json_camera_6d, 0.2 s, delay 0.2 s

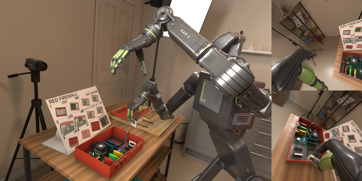R -9 175 978, -11 96 24, -81 5 -58, 3, tips 15 38 124, 23 56 125, 7 56 125, -10 43 55, -22 42 51. L -24 -70 619, -11 96 25, 97 4 25, 96, tips 15 12 123, 21 -106 124, 4 -106 125, -13 -107 122, -28 -104 102. Base. Camera 568, 11 -96 -25
{"right": {"position": [-0.009, 0.175, 0.978], "rotation": [0.571, 0.263, -0.778, -0.813, 0.052, -0.580], "gripper": 0.003, "thumb": [0.015, 0.038, 0.124], "index": [0.023, 0.056, 0.125], "middle": [0.007, 0.056, 0.125], "ring": [-0.010, 0.043, 0.055], "little": [-0.022, 0.042, 0.051]}, "left": {"position": [-0.024, -0.070, 0.619], "rotation": [-0.233, -0.268, 0.935, 0.967, 0.040, 0.253], "gripper": 0.096, "thumb": [0.015, 0.012, 0.123], "index": [0.021, -0.106, 0.124], "middle": [0.004, -0.106, 0.125], "ring": [-0.013, -0.107, 0.122], "little": [-0.028, -0.104, 0.102]}, "base": [0.000, 0.000, 0.000]}

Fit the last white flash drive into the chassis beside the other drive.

{"right": {"position": [-0.028, 0.235, 0.911], "rotation": [0.842, 0.210, -0.497, -0.526, 0.120, -0.842], "gripper": 0.000, "thumb": [0.017, 0.051, 0.119], "index": [0.022, 0.049, 0.123], "middle": [0.006, 0.050, 0.122], "ring": [-0.010, 0.042, 0.056], "little": [-0.021, 0.041, 0.051]}, "left": {"position": [-0.024, -0.070, 0.618], "rotation": [-0.233, -0.268, 0.935, 0.967, 0.041, 0.253], "gripper": 0.096, "thumb": [0.015, 0.012, 0.123], "index": [0.021, -0.106, 0.124], "middle": [0.004, -0.106, 0.125], "ring": [-0.013, -0.107, 0.122], "little": [-0.028, -0.104, 0.102]}, "base": [0.000, 0.000, 0.000]}
